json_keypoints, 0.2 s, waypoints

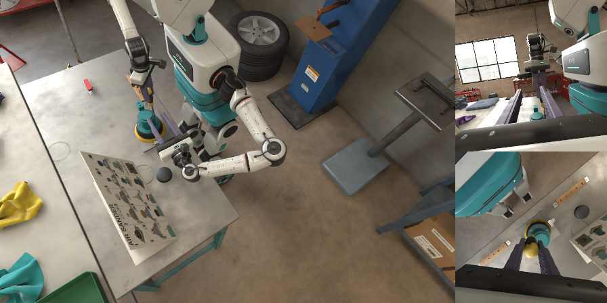R 310 1 235, 0 1 -100, 74 67 0, 33. L 354 177 307, -1 -100 6, -100 1 0, 48. Base. Camera 536 782 1203, -33 -34 -88, -82 57 8
{"right": {"points": [310.1, 0.6, 355.2, 290.3, -16.5, 235.1, 329.9, 19.1, 235.3]}, "left": {"points": [356.1, 296.6, 299.2, 320.7, 177.3, 306.6, 388.3, 176.4, 306.5]}, "base": [0.0, 0.0, 0.000]}

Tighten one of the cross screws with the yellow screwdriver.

{"right": {"points": [310.1, 0.9, 355.2, 302.6, -5.2, 235.2, 317.6, 8.3, 235.2]}, "left": {"points": [355.8, 296.8, 299.3, 320.4, 177.5, 306.7, 388.0, 176.6, 306.6]}, "base": [-0.1, 0.0, 0.000]}
